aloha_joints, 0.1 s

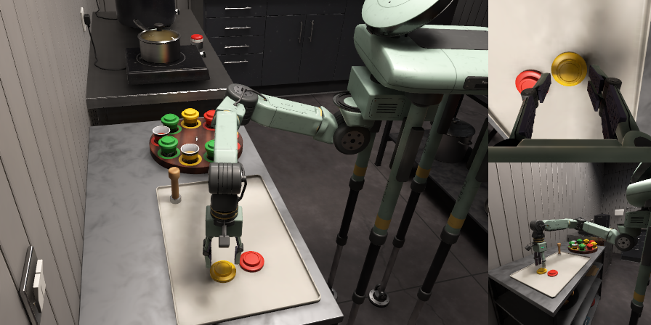R joints 1 106 -91 90 -74 90 -1, 613 389 862, 0 0 -100, 100 -1 0, 57. Torso joints 584. Base. Camera 626 1120 1657, -6 -82 -57, -100 4 5
[0.016, 1.852, -1.581, 1.574, -1.291, 1.562, -0.011, 0.48, 0.584, 0.000, 0.000, 0.000]

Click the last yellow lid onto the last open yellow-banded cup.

[0.017, 1.840, -1.592, 1.583, -1.302, 1.551, -0.014, 0.48, 0.584, 0.000, 0.000, 0.000]
